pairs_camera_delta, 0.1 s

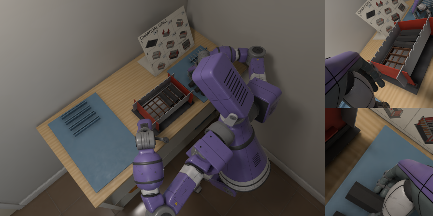R 221 -190 1437, 27 69 67, -63 -40 67, 38, tips 15 20 124, 24 73 125, 6 74 126, -10 40 66. L -68 120 1028, -1 46 89, 16 88 -45, 28, tips 15 -25 125, 23 -68 126, 6 -68 126, -10 -40 66. Base. Camera 1222, 1 -46 -89

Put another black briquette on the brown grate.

R: position x=+0 y=+0 z=+0 grip=-5 thumb thumb_x=+0 thumb_y=+5 thumb_z=+0 index index_x=+0 index_y=-2 index_z=+0 middle middle_x=+0 middle_y=-2 middle_z=+0 ring ring_x=+0 ring_y=+0 ring_z=-1 | L: grip=+1 thumb thumb_x=+0 thumb_y=+1 thumb_z=+0 index index_x=+0 index_y=+0 index_z=+0 middle middle_x=+0 middle_y=+1 middle_z=+0 ring ring_x=+0 ring_y=+0 ring_z=+0 | base forward=+0 left=+0 turn_left=+0.0
